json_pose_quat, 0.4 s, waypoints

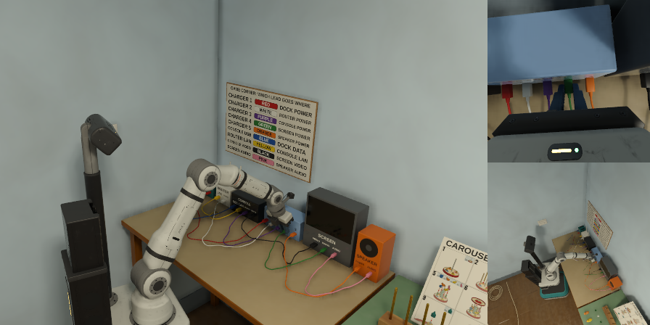R 700 105 44, 43 12 -90, 26 -97 0, 16. Base. Camera -265 -1194 970, 46 81 -36, 87 -49 3
{"arm": {"position": [0.700, 0.105, 0.044], "rotation": [0.030, -0.965, -0.129, -0.225], "gripper": 0.016}, "base": [0.000, 0.000, 0.000]}

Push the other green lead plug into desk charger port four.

{"arm": {"position": [0.694, 0.104, 0.051], "rotation": [0.030, -0.966, -0.128, -0.224], "gripper": 0.031}}
